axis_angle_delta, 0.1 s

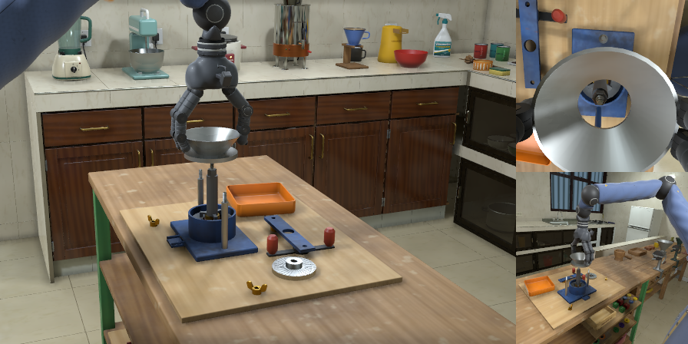R 713 -54 249, 0 0 -100, -100 5 0, 110, tips 0 -69 177, 15 63 178, -15 65 179. Base. Camera 207 -1338 616, 41 86 -30, 90 -43 2

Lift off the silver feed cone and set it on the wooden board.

position: -1.2 -3.5 0.0; rotation: -0.26 0.96 0.12 0.3; gripper: 9.5; thumb: 0.0 1.1 0.1; index: 0.0 -1.1 0.1; middle: 0.0 -0.6 0.1
base: 0.0 0.0 0.0
